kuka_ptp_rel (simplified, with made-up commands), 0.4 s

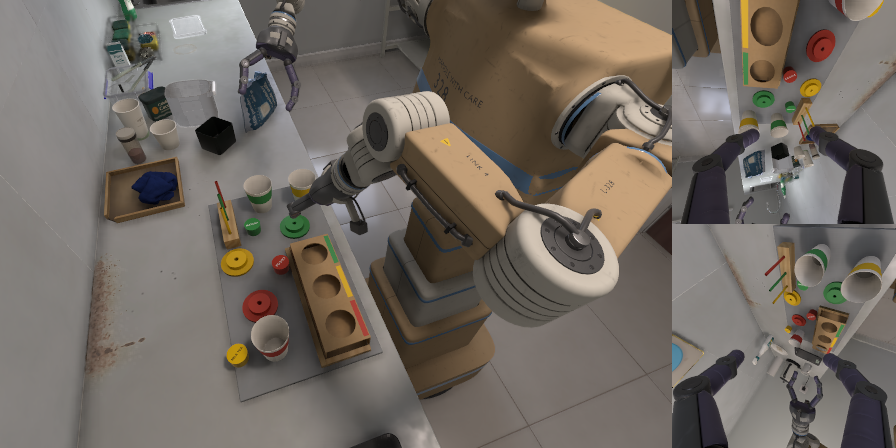R joints -28 121 20 123 -12 14 -28, 430 -238 1166, 45 64 -63, -87 16 -47, 92, tips 0 -55 146, 0 54 147. L joints 94 29 -79 112 -70 -5 5, 419 62 1109, 27 -47 -84, 95 25 17, 58, tips 0 38 146, 0 -37 147. Torso joints 590. Base. Camera 531 510 1614, -21 -60 -77, -94 33 0

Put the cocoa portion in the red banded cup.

R: PTP_REL {A1 -0.01, A2 9.36, A3 0.04, A4 2.52, A5 0.61, A6 -11.13, A7 -32.06}
R: GRIP(92.2)
L: PTP_REL {A1 10.71, A2 -11.80, A3 -11.48, A4 -4.89, A5 0.17, A6 -1.45, A7 -26.77}
L: GRIP(58.8)
SET_torso({t1 -1.3})
